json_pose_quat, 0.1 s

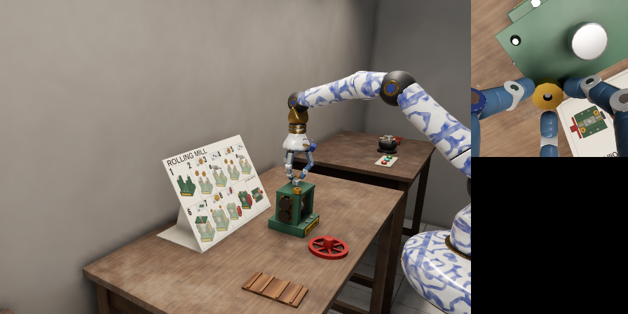R 626 -103 966, -3 5 -100, 87 49 0, 32, tips 0 -24 146, 21 12 146, -21 12 146. Base. Camera 100 1064 1402, 53 -80 -28, -83 -56 1
{"arm": {"position": [0.626, -0.103, 0.966], "rotation": [0.025, -0.505, -0.862, -0.016], "gripper": 0.032, "thumb": [0.000, -0.024, 0.146], "index": [0.021, 0.012, 0.146], "middle": [-0.021, 0.012, 0.146]}, "base": [0.000, 0.000, 0.000]}

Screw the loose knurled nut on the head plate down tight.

{"arm": {"position": [0.626, -0.102, 0.963], "rotation": [0.024, -0.416, -0.909, -0.017], "index": [0.020, 0.012, 0.146]}}
